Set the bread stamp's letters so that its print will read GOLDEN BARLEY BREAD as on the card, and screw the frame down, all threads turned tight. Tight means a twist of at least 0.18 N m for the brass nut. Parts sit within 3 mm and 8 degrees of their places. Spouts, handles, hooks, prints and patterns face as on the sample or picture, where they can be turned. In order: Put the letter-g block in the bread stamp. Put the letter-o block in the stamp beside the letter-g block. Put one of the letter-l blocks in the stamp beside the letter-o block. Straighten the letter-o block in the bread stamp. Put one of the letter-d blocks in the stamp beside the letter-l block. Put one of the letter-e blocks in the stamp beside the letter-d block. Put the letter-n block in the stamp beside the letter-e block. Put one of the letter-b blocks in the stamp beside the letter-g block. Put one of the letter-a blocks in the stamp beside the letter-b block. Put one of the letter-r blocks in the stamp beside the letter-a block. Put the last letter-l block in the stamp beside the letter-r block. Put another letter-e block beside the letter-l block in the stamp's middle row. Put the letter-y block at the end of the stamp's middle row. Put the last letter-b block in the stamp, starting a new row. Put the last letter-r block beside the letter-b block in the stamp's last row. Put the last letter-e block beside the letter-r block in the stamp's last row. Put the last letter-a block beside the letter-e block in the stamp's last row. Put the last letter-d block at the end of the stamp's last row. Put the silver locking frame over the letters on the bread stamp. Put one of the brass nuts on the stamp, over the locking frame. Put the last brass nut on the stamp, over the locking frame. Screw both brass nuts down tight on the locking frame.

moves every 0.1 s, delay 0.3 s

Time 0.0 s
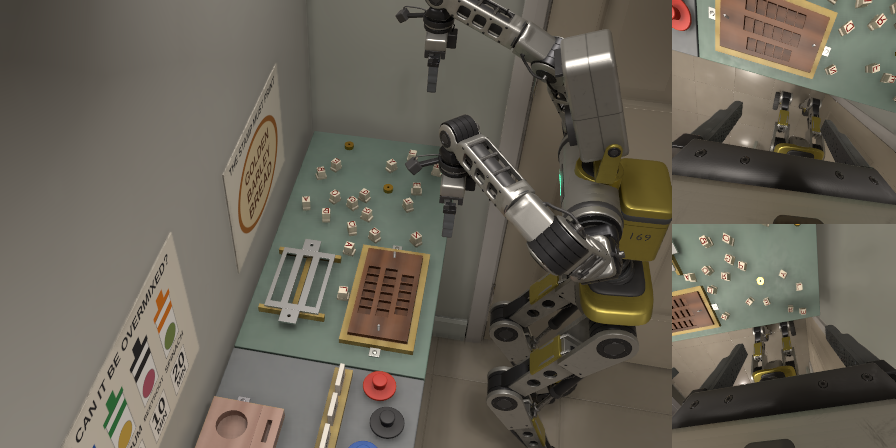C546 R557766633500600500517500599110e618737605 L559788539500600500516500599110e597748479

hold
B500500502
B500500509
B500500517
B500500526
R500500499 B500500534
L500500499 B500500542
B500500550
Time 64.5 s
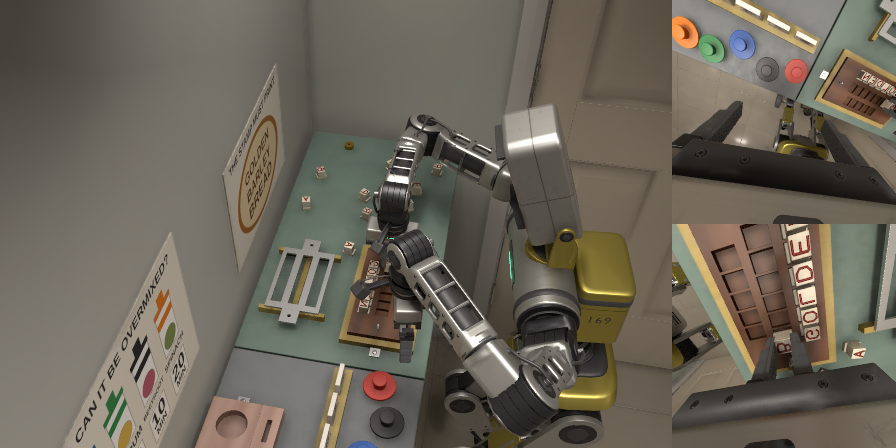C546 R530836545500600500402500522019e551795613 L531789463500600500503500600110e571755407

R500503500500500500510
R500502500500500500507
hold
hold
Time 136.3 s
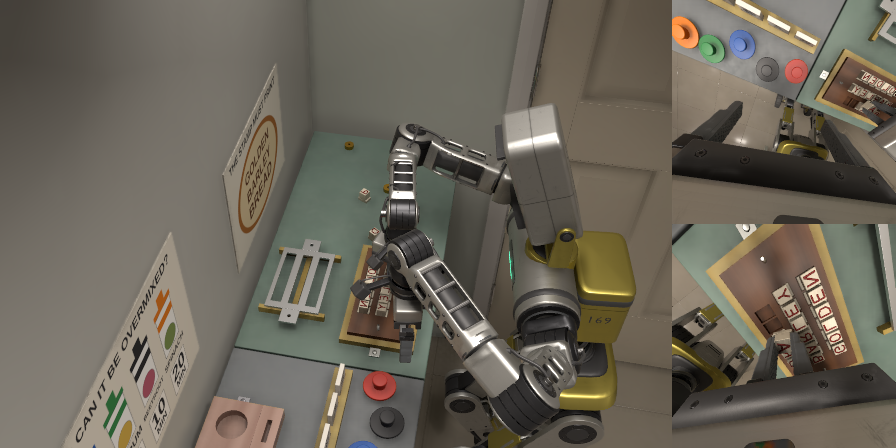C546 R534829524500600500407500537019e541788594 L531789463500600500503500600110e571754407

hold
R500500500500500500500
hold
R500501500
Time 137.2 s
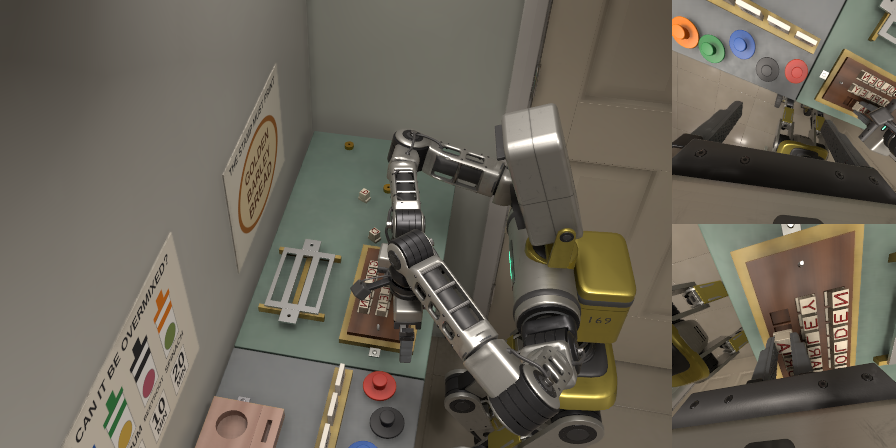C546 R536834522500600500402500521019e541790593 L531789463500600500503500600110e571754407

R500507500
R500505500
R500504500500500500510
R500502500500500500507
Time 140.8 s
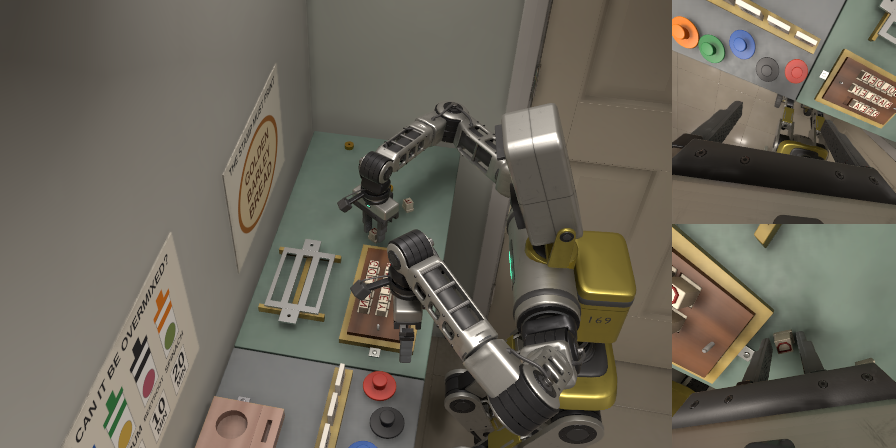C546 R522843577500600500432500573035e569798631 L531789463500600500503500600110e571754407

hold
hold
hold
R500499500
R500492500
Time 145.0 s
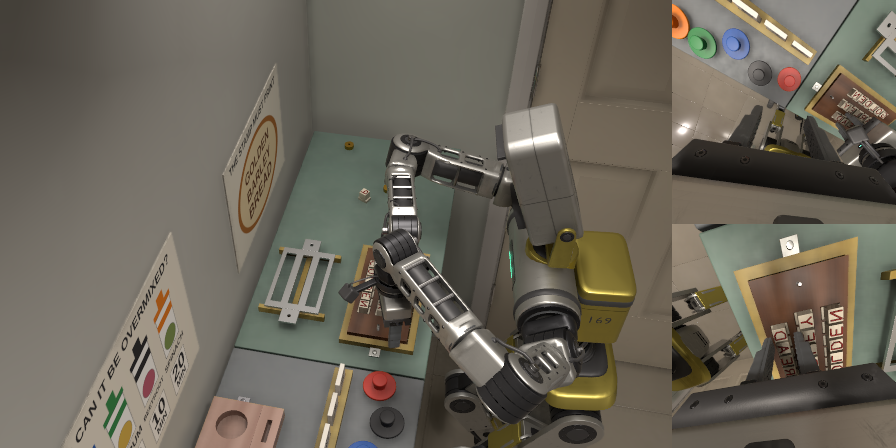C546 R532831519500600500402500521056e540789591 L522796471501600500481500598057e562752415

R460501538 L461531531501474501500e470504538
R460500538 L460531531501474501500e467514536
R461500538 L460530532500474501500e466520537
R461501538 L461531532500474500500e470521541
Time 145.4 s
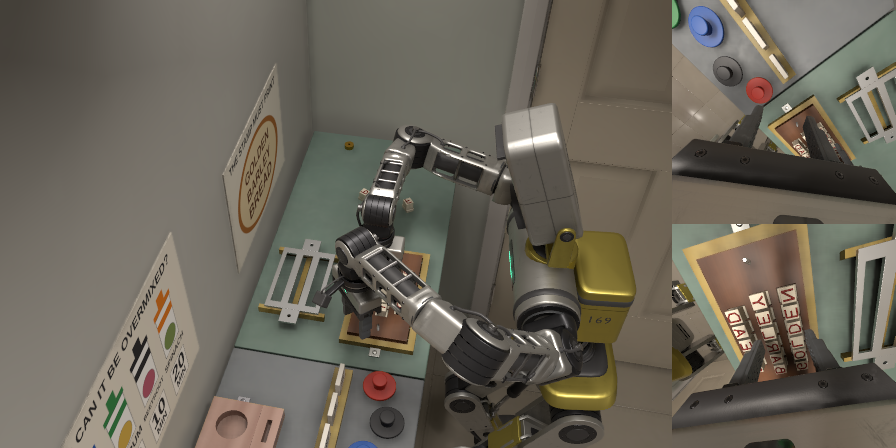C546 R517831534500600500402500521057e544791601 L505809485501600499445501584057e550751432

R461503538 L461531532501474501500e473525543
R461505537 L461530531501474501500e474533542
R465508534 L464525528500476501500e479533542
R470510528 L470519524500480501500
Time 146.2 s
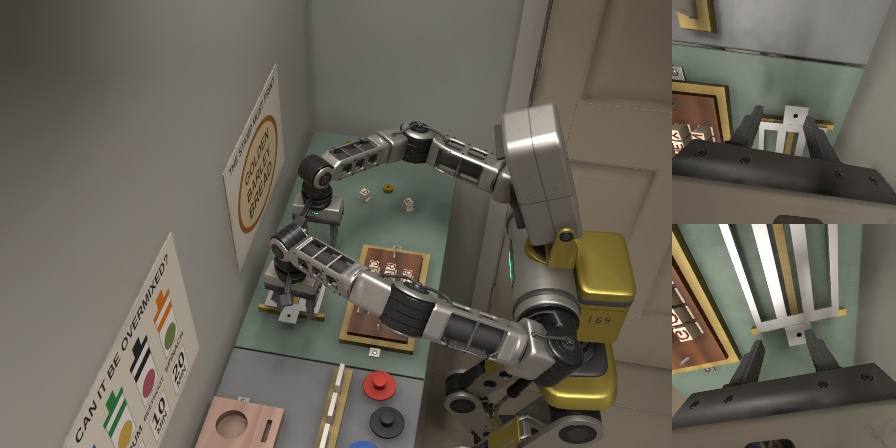C546 R486835566500600500402500521057e545793604 L475833511500600500403500526057e530774467

hold
hold
R500506499 L500507500
R500512499 L500513500
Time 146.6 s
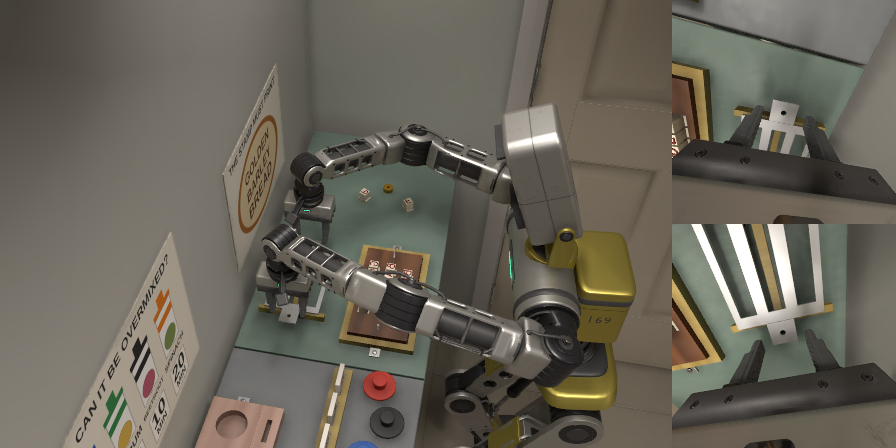C546 R484836568500600500402500521057e545794604 L472836513500600500402500521057e530777470

R500513499 L500513500
R500510500 L500509499
R500505500 L500505500
R500502500 L500502500e499504497
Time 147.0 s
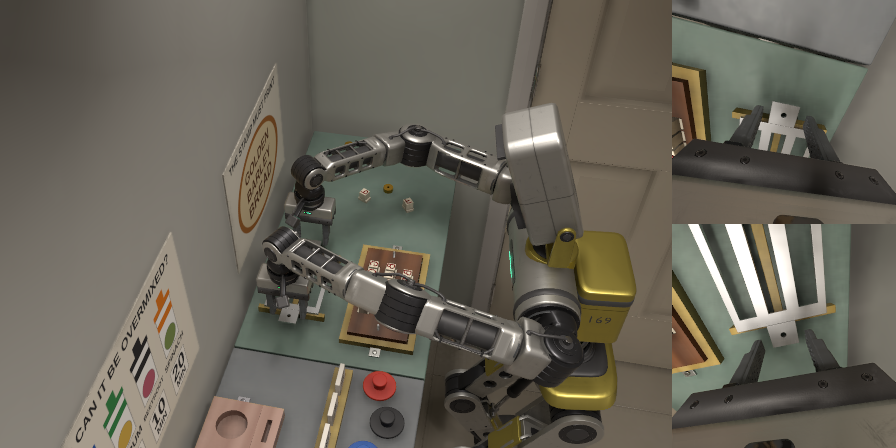C546 R484839568500600500402500521057e545796605 L472839513500600500402500521057e529778470

Le499504496
hold
hold
R500500500500500500460 L500500500500499500460
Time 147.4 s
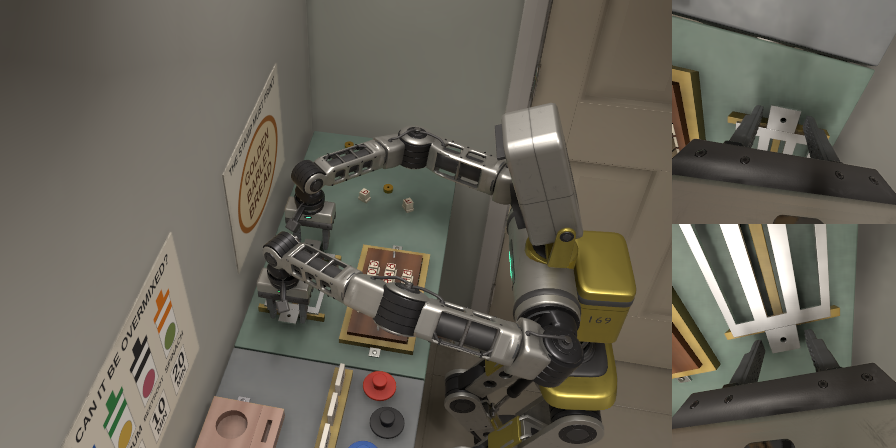C546 R484841568500600500402500521057e545797605 L472841513500600500402500521057e529779469

R500500500500500500460 L500500500500499500460
R500500500500500500460 L500500500500500500460
L500500500500500500490
R500500500500500500460 L500500500500500500490
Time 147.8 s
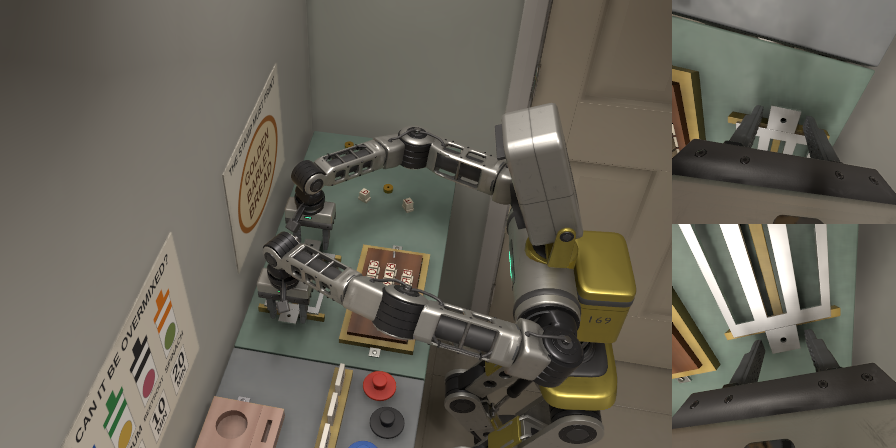C546 R484841568500600500402500521057e545797605 L472841513500600500402500520039e529780468

R500500500500500500490 L500500500500500500490
R500499500500500500490 L500499500
R500496500500500500490 L500496500
R501492500 L501492500
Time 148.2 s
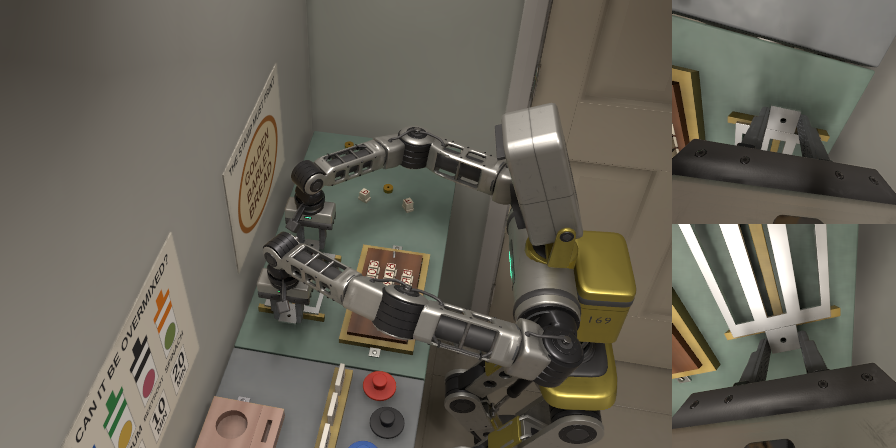C546 R484841568500600500402500521040e545797605 L473841513500600500402500520040e529780468

R505488499 L505488499
R511485498 L510485498
R520483496e508489512 L520483496
R530484495 L531484495
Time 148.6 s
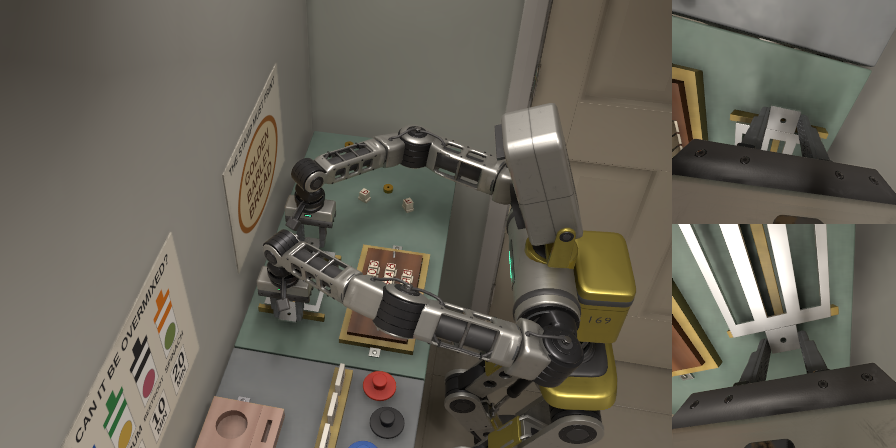C546 R485838568500600500402500521040e546795605 L473838513500600500402500520040e529778468

R539488493 L539488493
R543493493 L543493493
R545497492 L544497492e515478472
R545499492 L545499492e516479475
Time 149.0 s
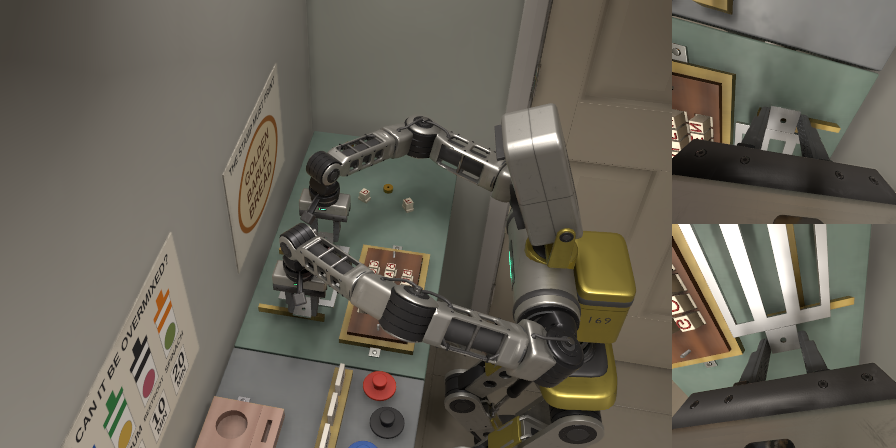C546 R497832565499600500402499521040e550792612 L486832510499600500402500520040e533767457

R545500492 L545500492e516483477
R544500492 L544500492e515486479
R540501493 L540501492e514488483
R534502494 L534502494
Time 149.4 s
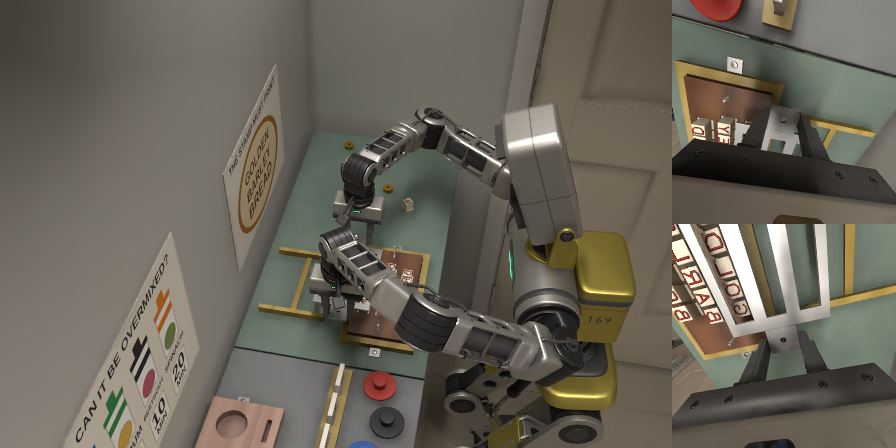C546 R517831561499600500402499521040e556793619 L505831506499600500402499520040e539758445

R524505496 L524504496500501499500
R514506497 L514505497
R506504499 L506504498
hold
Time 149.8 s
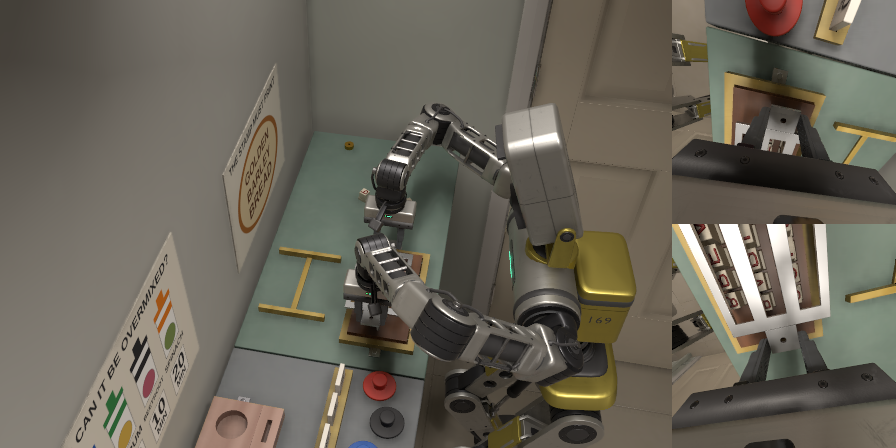C546 R532832558500600500402500521040e560793623 L520832503500600500402500520040e544754439

R500500500 L500500500
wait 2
R500501500 L500501500
R499503500 L500503499
R499505500 L500505499
R500507500 L500507500
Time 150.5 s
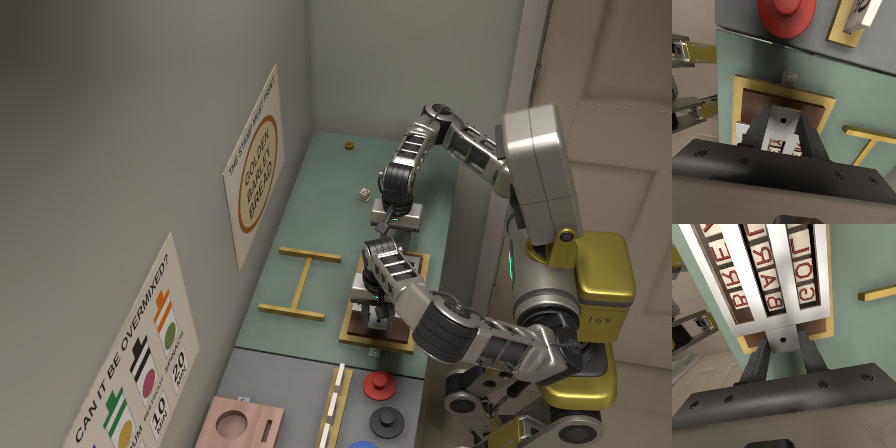C546 R533833558500600500402500521040e560793623 L521833503500600500402500520040e544754439

R500508500 L501508500
R500508500 L501508500
R500508500 L501508500
R500508500 L500508500
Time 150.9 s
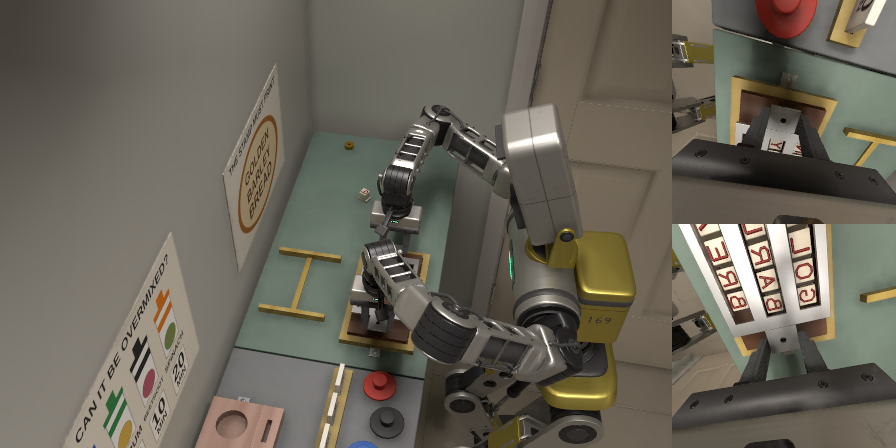C546 R533836558500600500402500521040e560795623 L521836503500600500402500520040e543755439

R500507501 L500506500
R500505501500500500511 L500504500500500500511
L500502500
hold
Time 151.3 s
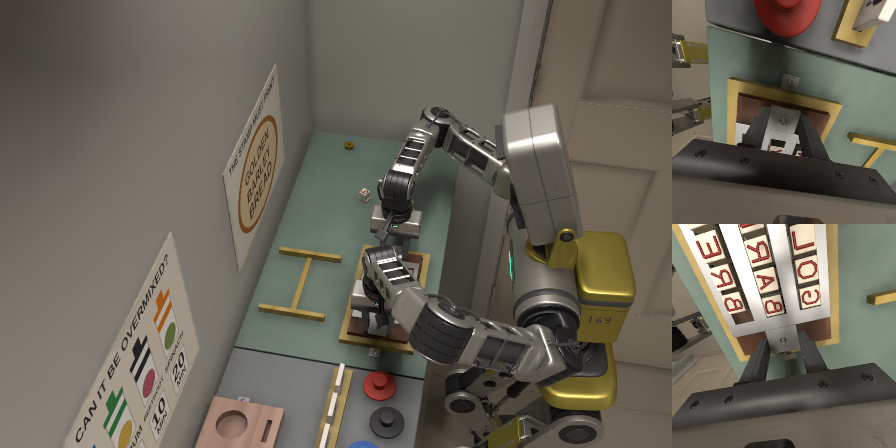C546 R533839557500600500402500521040e560797623 L521839503500600500402500520040e542756439

hold
R500498500 L500499500
R500489500 L500492500
R499480500500499500500 L500482500
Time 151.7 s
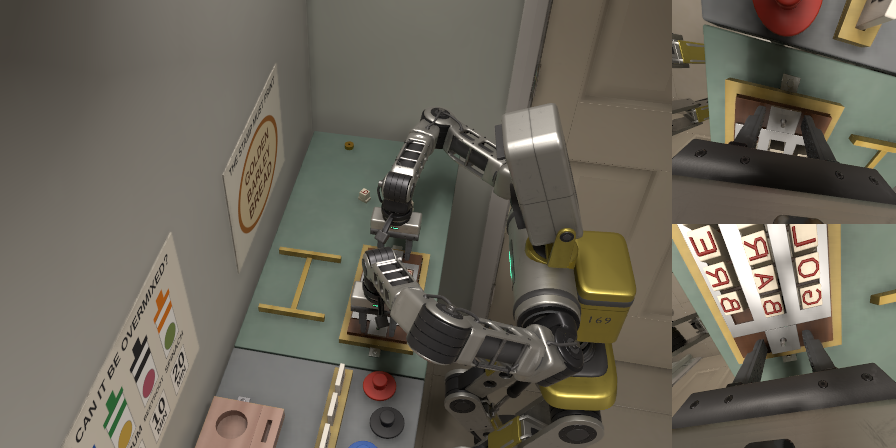C546 R533840558500600500402500521051e560797624 L521840503500600500402500520051e542757439

R498480505500498500500 L498475498500496500500
R497485513500497500492 L496470495500490500484e512488495
R493491525500495500500 L492466490500481500500e516485494
R490497536500493500500 L488464486500472500500
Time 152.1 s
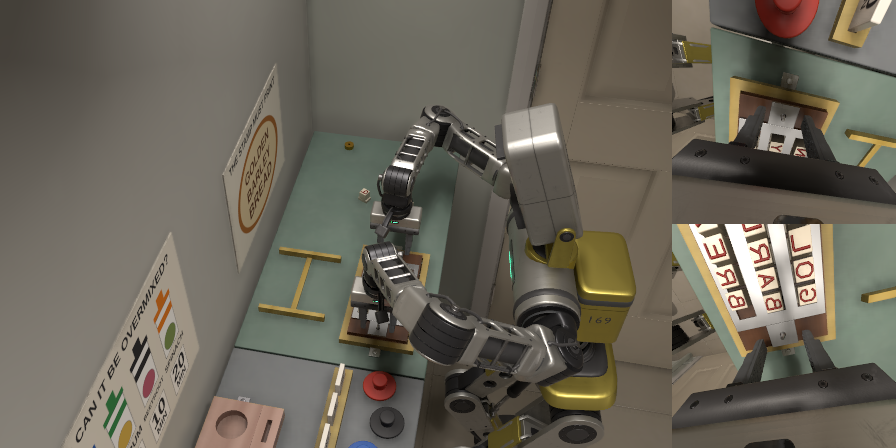C546 R533834559500600500402500519051e560794623 L521833502500600500402500518051e544755438

R488500546500490500500e527504521 L484473483500465500500
R486501552500489500500e529503521 L481485481500461500500e507497493
R485500554500489500500e527503517 L481494479500459500500e501503491
R485500553501488500500e524503514 L481499478499459500500e497509489
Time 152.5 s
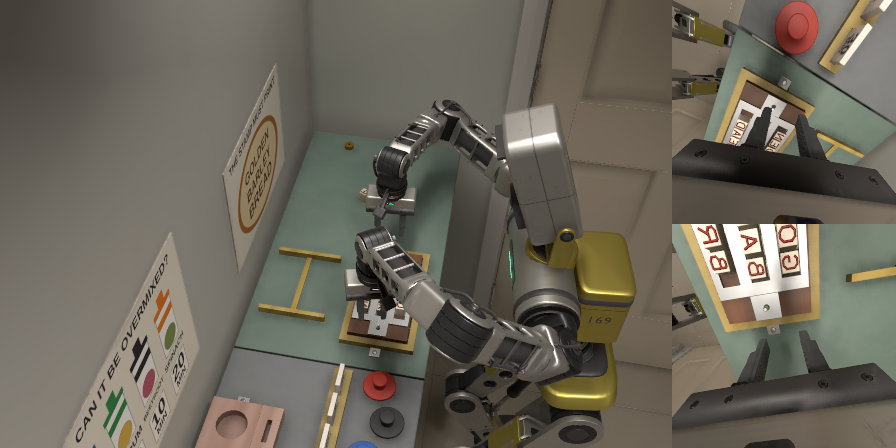C546 R529831574500600500400500509043e569795631 L516819497500600501402500479035e551749435

R485500553501488500500 L481501479499459500500e494513487
R485500554501488500500 L481501480500459500500e495512489
R486500554500488500500 L481500479500459500500e496511490
R486500553500488501500 L482500479500459500500e496512490
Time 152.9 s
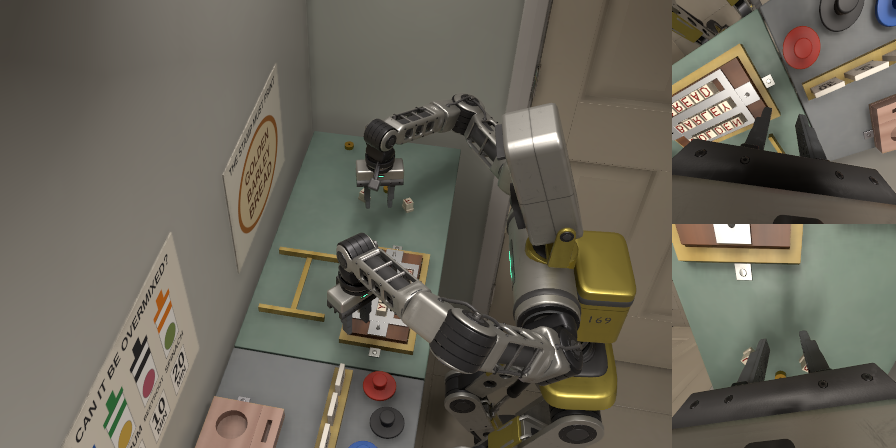C546 R523831597500600500400500492043e580796637 L507818488500600500433500426035e550753430

R485500553501488501500 L482500479500458500500e497510492
R485501554501488500500 L481500480500459500500e497509494
R484500554501488500500 L483500482500463500500e496508495
R484500553500488501500 L486500484499469500500
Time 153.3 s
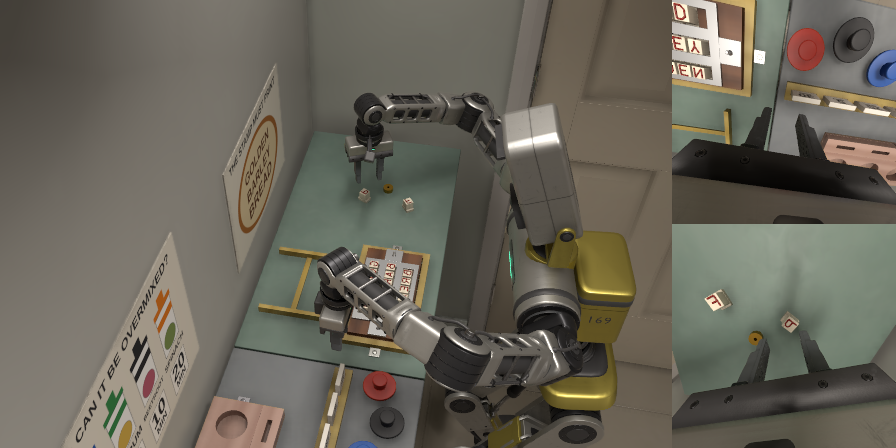C546 R518831621500600500403500474043e585797639 L499818479500600501490501400035e548757426

R484505552500488501500 L490500489499478500500
R484510552501488501500 L494500494500486500500e499504498
R486512548501489500500
R487511540501491501500
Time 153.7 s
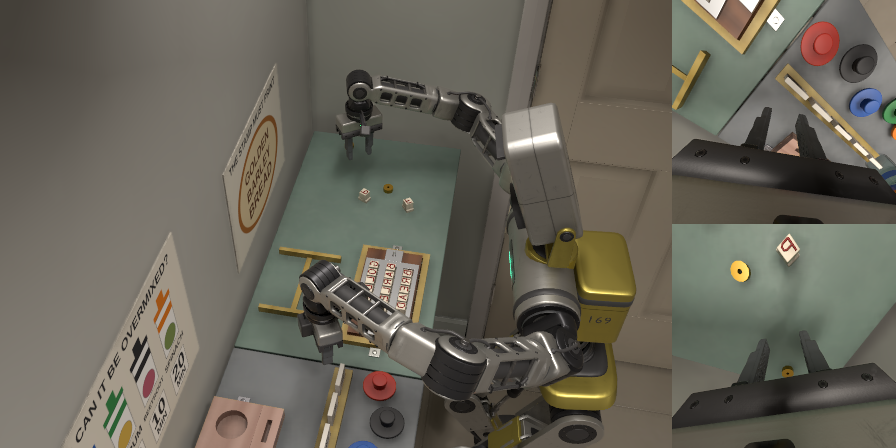C546 R512832645500600499409500457043e581796637 L493818472500600500536500407035e547759425

R490509528501493501500 L500500500
R494507517
R496504507501498500500
hold
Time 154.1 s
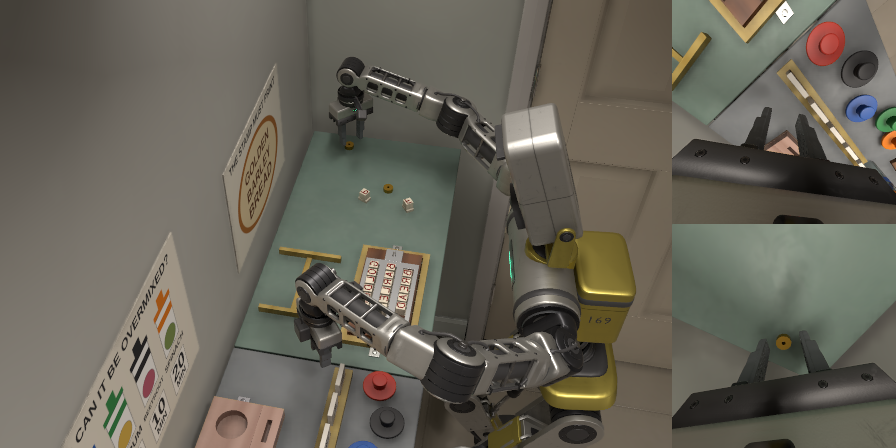C546 R508837663500600499416500446043e571795632 L492818471500600500541500409035e546760424

hold
hold
hold
R500509500
